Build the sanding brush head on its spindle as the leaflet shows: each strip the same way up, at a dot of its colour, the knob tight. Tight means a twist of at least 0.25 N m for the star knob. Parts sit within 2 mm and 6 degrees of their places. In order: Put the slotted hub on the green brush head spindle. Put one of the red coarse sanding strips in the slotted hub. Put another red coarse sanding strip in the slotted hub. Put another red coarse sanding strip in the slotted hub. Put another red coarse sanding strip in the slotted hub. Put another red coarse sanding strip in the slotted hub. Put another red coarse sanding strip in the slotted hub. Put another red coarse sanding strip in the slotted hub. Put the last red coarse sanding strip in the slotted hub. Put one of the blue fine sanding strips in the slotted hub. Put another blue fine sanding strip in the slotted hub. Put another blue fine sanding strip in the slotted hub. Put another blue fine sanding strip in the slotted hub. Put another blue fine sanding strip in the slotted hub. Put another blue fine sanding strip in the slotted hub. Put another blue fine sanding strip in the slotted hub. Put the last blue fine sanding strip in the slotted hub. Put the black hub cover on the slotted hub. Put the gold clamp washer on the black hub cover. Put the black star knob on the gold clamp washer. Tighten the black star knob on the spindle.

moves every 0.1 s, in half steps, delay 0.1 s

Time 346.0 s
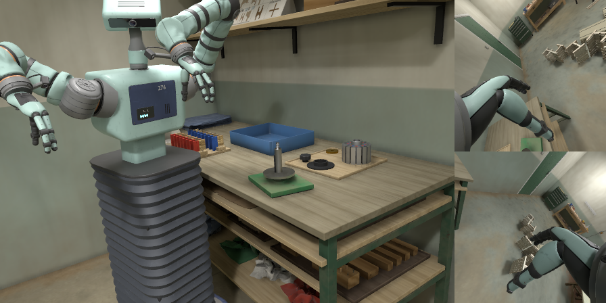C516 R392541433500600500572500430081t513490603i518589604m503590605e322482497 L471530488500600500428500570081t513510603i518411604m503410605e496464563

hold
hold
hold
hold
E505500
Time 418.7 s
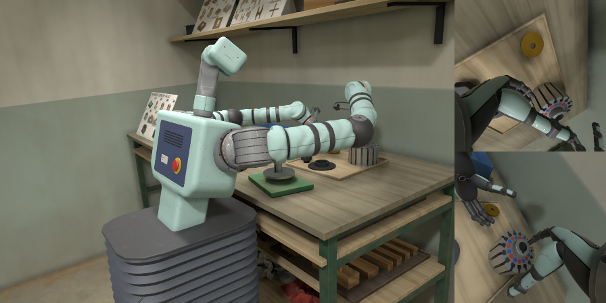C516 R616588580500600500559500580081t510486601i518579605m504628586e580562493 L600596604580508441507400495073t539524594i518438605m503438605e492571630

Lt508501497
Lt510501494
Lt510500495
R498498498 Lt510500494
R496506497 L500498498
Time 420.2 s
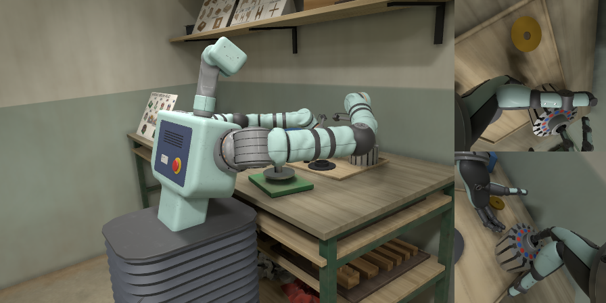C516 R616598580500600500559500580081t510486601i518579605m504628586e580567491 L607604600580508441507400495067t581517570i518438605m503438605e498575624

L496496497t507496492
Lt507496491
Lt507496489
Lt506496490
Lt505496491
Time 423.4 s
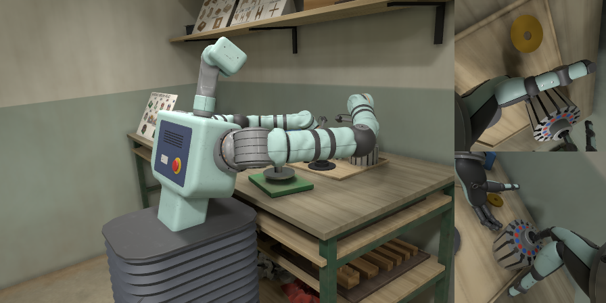C516 R618598578500600500559500581081t510486601i518580605m504628586e580568490 L607606600580509441507400495056t596507550i518438605m503439606e498576623

R507496491i498499500 Lm502495500
R510498489i496498500 Lm502496498
R509498491i494497501 Lm501498497
R507498493i492496501 Lm500498497
Ri492495501 Lm498498498
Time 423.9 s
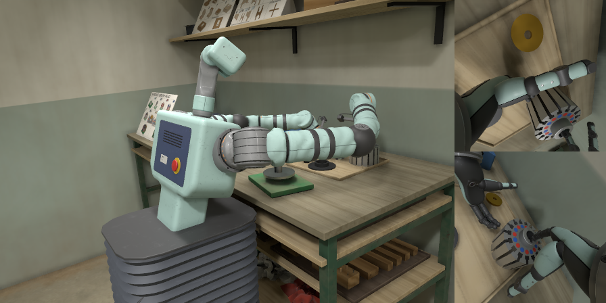C516 R619598577500600500558500581081t510486601i520581606m504628586e580568489 L607606600580508441507400495056t596507550i518438605m505438604e499576623

Ri492494500 Lm497497500
Ri492493499 Lm496495502
Ri493495499 Lm496495503
Lm498495503
Ri496496499 Lm500495503
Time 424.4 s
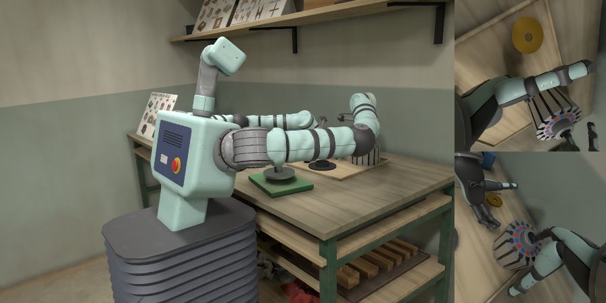C516 R619598577500600500558500581081t510486601i516580605m504628586e580568489 L607606600580508441507400495056t596507550i518438605m501438605e499576623

Ri498496500 L497502495m504495502
Ri499496500 L497504495m506497501
Ri500495501 L498506498m505499498
Ri500494502 L500508498m505499497
Ri499493502 L502508498m503496497
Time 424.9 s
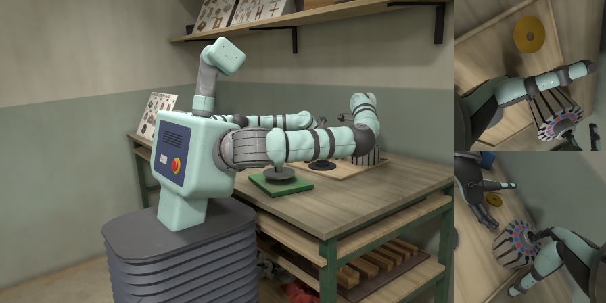C516 R619597577500600500558500581081t510486601i519581605m504628586e580568489 L606606600580509441507400495055t596507550i518438605m506440605e499576623

Ri497493502 L507508497m500493497
Ri495491502 L508508497m497491498
Ri494491501 L509508495m495489500
Ri493491500 Lm494485503
Ri492497499 Lm493485503
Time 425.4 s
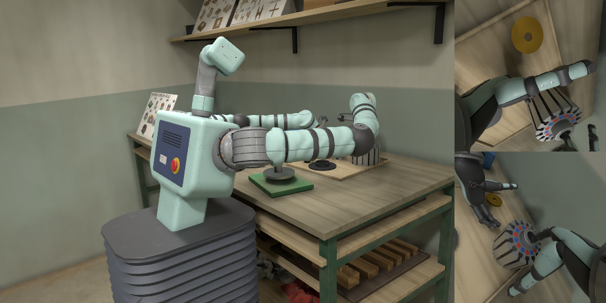C516 R619598577500600500559500581081t510486601i518579606m504628586e580568490 L607606600580510441508400494055t596507550i518438605m503441603e500576621

Ri493501498 Lm494484502
Ri495503497 Lm496484502
R506498489i497503498 Lm500485501
Ri499500499 Lm504488500
Ri500497501 Lm506494497
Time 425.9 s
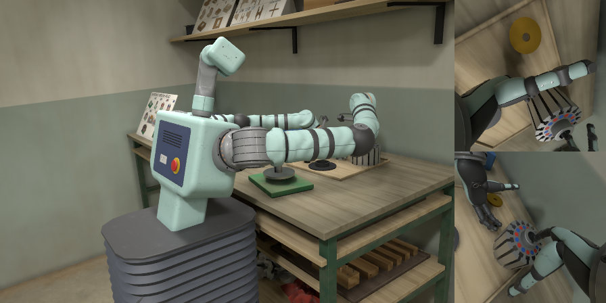C516 R619598577500600500558500581081t510486601i517584604m504628586e580568489 L607606600580510441508400494059t596507550i518438605m502433608e500576621

Ri501492502
Ri500492503
R507504495
R507506495i496491502 Lm502491500
R507508495i494488501
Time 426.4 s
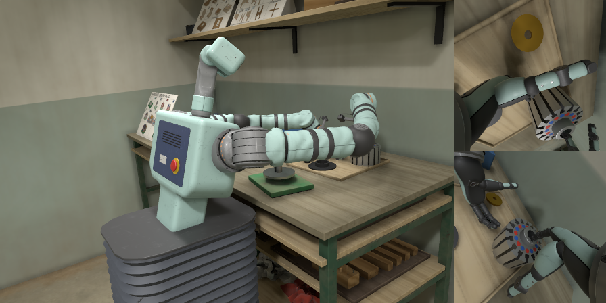C516 R619598576500600500559500581081t510486601i520582606m504628586e580568489 L607606599580510441509401494057t596507550i518438605m505437605e500576621

R507508493i492486501
Ri493488500
R507502491i493490500
Ri493494499
Ri493496498
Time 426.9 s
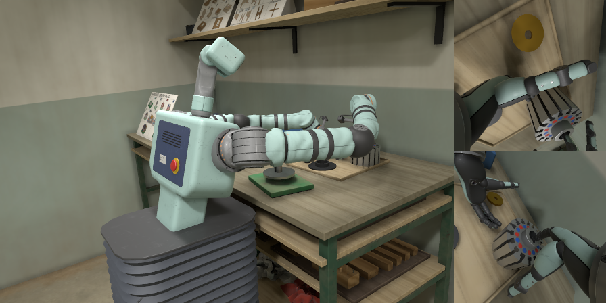C516 R619599577500600500558500581081t510486602i517577606m504628586e580569489 L607606599580510441509401495057t596507550i518438605m505437605e500576621

Ri494498498
Ri496499499
Ri497500500
Ri498498502
Ri498493502
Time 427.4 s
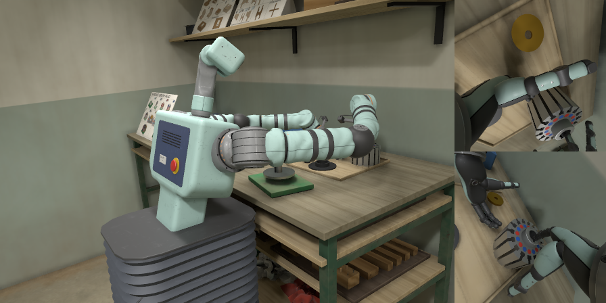C516 R619599577500600500558500582081t510486602i518582604m504628586e580569489 L607606599580510441509401495057t596507550i518438605m505437605e500576621

Ri497493502
Ri496490502
R511500492i495489501
R514498488i494488501
R514496486i493491500
R516496486i493495499
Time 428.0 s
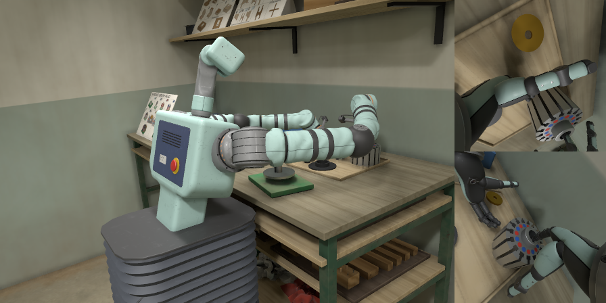C516 R620599576500600500558500581081t510486601i519578606m504628586e580568489 L607606599580510441509401495057t596507550i518438605m505437605e500576621

R516496486i492499498
R516498486i492501497
R518498485i492500498
R518498487i493497499
Ri495492502
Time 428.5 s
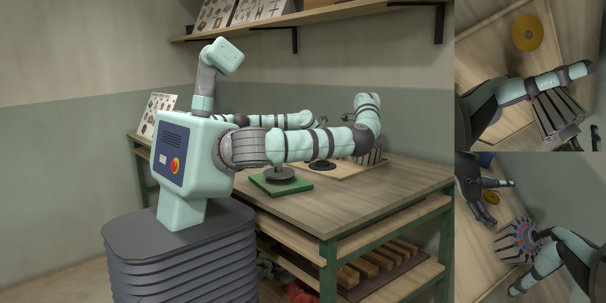C516 R622597575500600500558499582081t510487602i517584603m504628586e580568489 L607606599580510441509400495057t596507550i518438605m505437605e500576621

R509502491i497493503
Ri499493503
Ri500491503
Ri499486502
Ri497485502
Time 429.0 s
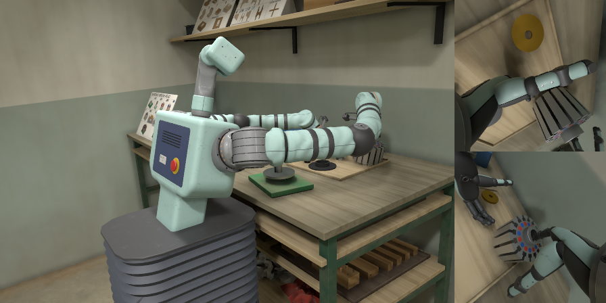C516 R623597574500600501558499581081t510486601i519585605m504628586e580568489 L607606599580510441509401495057t596507550i518438605m505437605e500576621

hold
hold
hold
R508502489
R510502485
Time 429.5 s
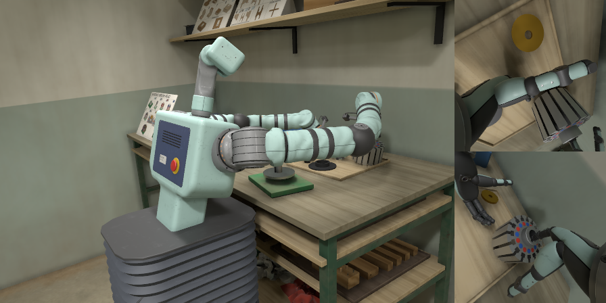C516 R623597574500600501558499581081t510486602i521581606m504628586e580568489 L607606599580510441509401495057t596507550i518438605m505437605e500576621

R511502483
R510502485
R512502486
R513502484
R513502484
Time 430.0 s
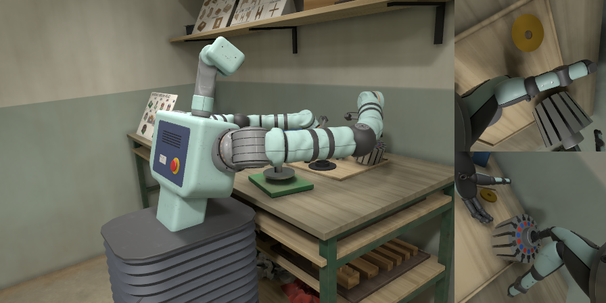C516 R624596572500600501558499581081t510486602i521580606m504628586e581567488 L607606599580510441509401495057t596507550i518438605m505437605e500576621

R510502485
R510504489
hold
hold
hold
